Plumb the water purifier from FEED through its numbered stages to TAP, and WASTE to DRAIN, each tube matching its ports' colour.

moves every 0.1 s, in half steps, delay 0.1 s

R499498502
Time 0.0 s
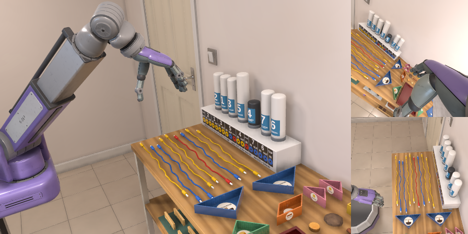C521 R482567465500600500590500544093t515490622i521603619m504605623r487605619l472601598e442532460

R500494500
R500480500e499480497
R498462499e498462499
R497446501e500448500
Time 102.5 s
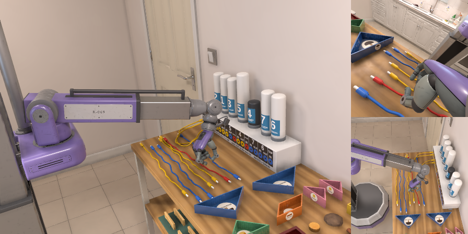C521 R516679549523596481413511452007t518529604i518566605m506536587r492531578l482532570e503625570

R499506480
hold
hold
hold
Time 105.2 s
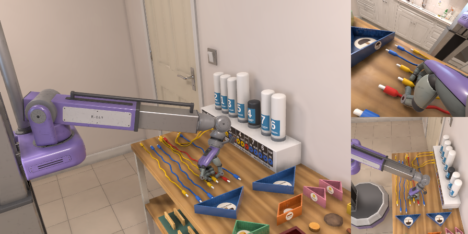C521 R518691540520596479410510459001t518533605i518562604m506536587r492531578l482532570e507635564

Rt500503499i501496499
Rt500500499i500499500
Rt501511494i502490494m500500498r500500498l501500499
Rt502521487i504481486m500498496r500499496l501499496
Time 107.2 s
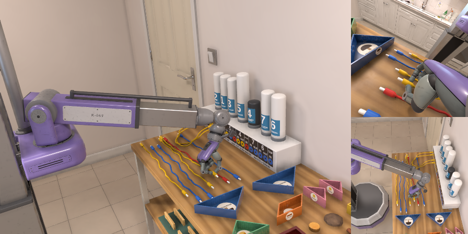C521 R518682540521595479410510458000t518536605i519556603m507532571r492528565l483531557e506628564

R491376501480488486500
R491364501475484482500
R489358500472482479500
R487354500471482476500
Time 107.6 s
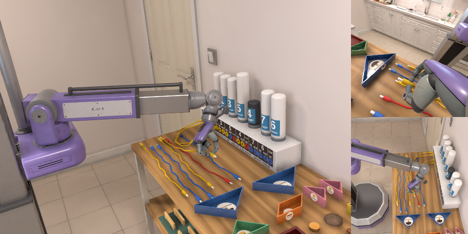C521 R517660540530590470414512450000t518536605i519556603m507532570r492529565l483531557e499610569

R487354500471484474500
R489352500473482475500
R489354500474482473500
R489356500474484473500
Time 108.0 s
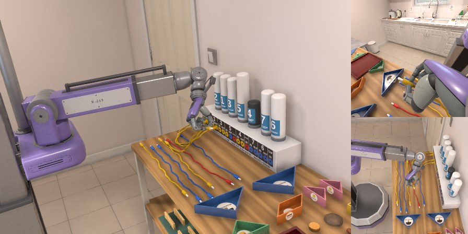C521 R515628540550576459424516437000t518536605i519556603m507532570r492529565l483531557e484588577

R489356500475484471500
R489354500475484469500
R489352500478482468500
R490354498480484469500
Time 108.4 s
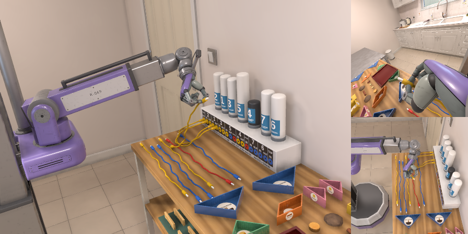C521 R514600540567558455435518426000t518536605i519556603m507532570r492529565l483531557e472572580

R492362499482482470500
R494376504483478472500
R500400511486468475500
R505430515489458483500
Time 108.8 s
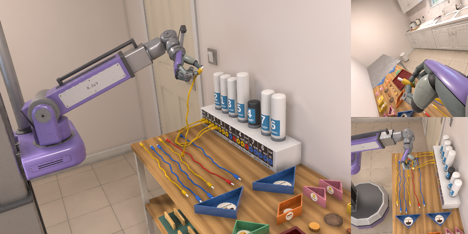C521 R513577540580542458446521418000t518536605i519556603m507532570r492529565l483531557e464562580

R512460519493450489500
R515482523496442494500
R522492527496438499500
R531492531498436499500
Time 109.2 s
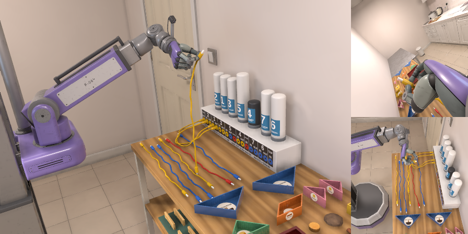C521 R516567546593534487480520404000t518536605i519556603m507532570r492529565l483531557e451559573

R541488533498436499500
R544488531498436499500
R537490527496436499500
R529494526496434499500
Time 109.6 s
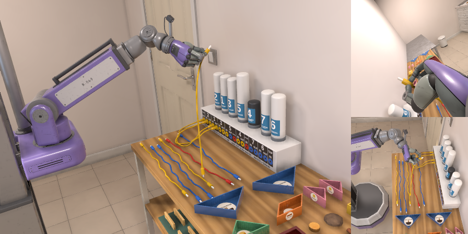C521 R524565553591534525520518404000t518536606i519556603m507532570r492529565l483531557e449558564

R517498523498434499500
R505504526499434497500
R496508526499434497500
R494510528499436497500
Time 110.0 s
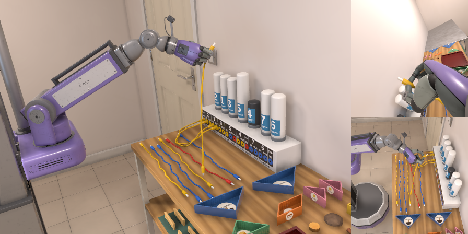C521 R526566560573534559558516420000t518536606i519556603m507532570r492529565l483531557e449559551

R500508528499436497500
R508504529499436497500
R517500528500434496500
R521498529500434496500
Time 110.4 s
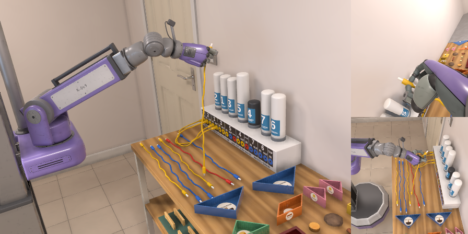C521 R525567565548534581582515445000t518536606i519556603m507532570r492529565l483531557e454560542

R522498527501436498500
R521498529501436498500
R519500529499436497500
R518504530500438496500
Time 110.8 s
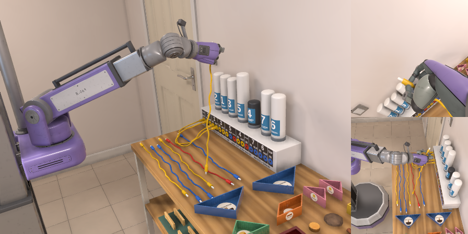C521 R527567571512534593598513483000t518536606i519556603m507532570r492529565l483531557e471559533

R514518535497448497500
R507542539493464497500
R496570545484484496500
R485596550478504496500
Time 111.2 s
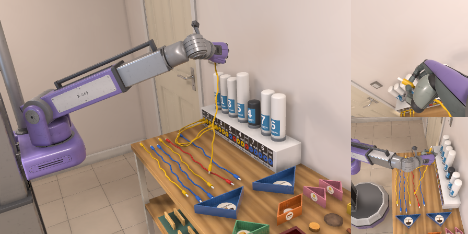C521 R529573579480537590598510518000t518536606i519556603m507532570r492529565l483531557e488563533

R477614555474518496500
R474626557471524498500
R474628558470528499500
R474628558470530501500
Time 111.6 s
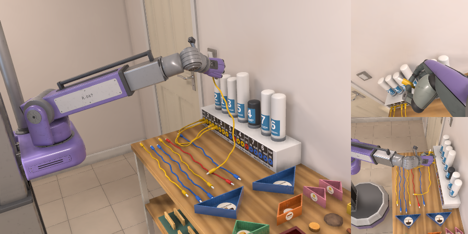C521 R526592588488550586599510508000t518536606i519556603m507532570r492529565l483531557e480573543

R470626561470532501500
R468622567469536503500
R467616577470540506500
R466608585469546510500
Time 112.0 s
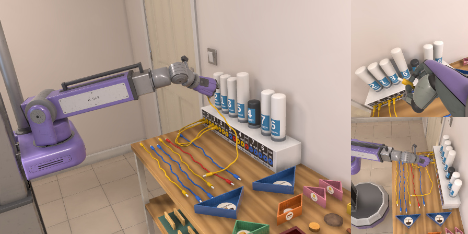C521 R521620601506568573598511482000t518536606i519556603m507532570r492529565l483531557e464590568

R463604591470550512500
R463600593472550513500
R462600595473552515500
R463600593474552518500
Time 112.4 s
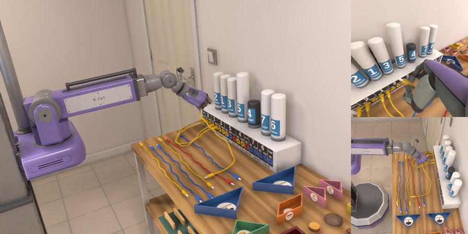C521 R515639616519580558588512454000t518536606i519556603m507532570r492529565l483531557e456598589

R465600594478552519500
R465600592479552522500
R469596589483550523500
R477590583485544522500
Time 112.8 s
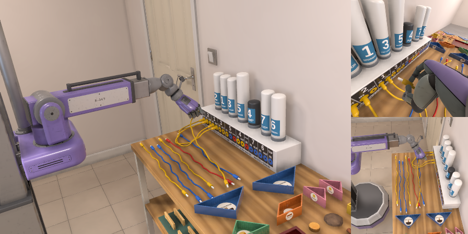C521 R508661635525591535563512423000t518536606i519556603m507532570r492529565l483531557e456612626

R492582572490536520500
R511568556494524515500
R526552540496514509500
R535538526
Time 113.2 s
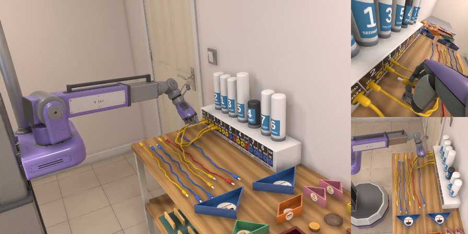C521 R507676648521595524543513411000t518536606i519556603m507532570r492529565l483531557e464623644

R534526517
R525516507
R514508503
hold
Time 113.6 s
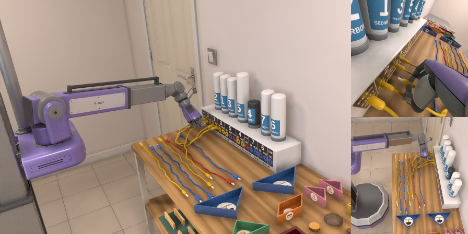C521 R512681652520595523542513410000t518536606i519556603m507532570r492529565l483531557e469626648

hold
hold
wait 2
R500496496
hold
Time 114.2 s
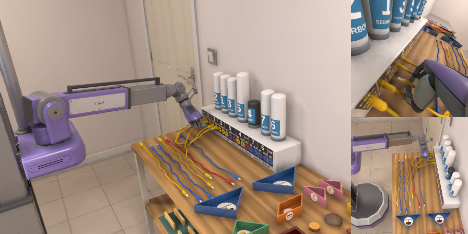C521 R513682652520595523542513410000t518536606i519556603m507532570r492529565l483531557e470627648

hold
hold
R509500499
R517500500501502498500
R522500504
